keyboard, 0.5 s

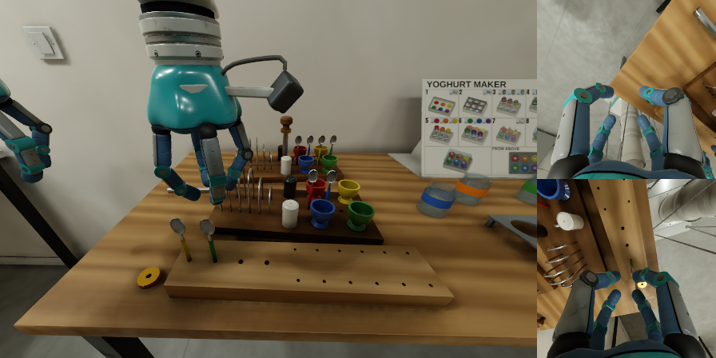R -69 120 190, 0 100 1, -89 0 -46, 27, tips 0 -20 123, 20 0 123, 0 20 123, -20 0 123. L -315 103 197, 1 100 1, 15 -1 99, 49, tips 0 31 123, 31 0 123, 0 -31 123, -32 0 123. Base. Head 0 30. Camera 284, 0 50 87, 100 0 0

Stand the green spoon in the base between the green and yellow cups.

R> a10 f15 s7 e2 x1
